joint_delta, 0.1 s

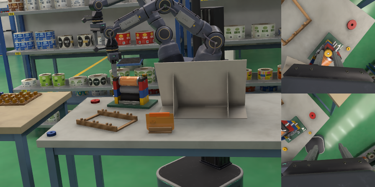R joints 33 13 24 90 -26 76 -4, 428 -375 322, 0 0 -100, 0 -100 0, 70. L joints -35 63 -6 62 -12 67 12, 530 -88 181, -1 0 -100, -44 -90 1, 32. Torso joints 595. Base. Camera 1567 1494 565, -58 -77 -26, -78 62 -8

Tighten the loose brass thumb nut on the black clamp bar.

L468502440506554488747500 B500500500
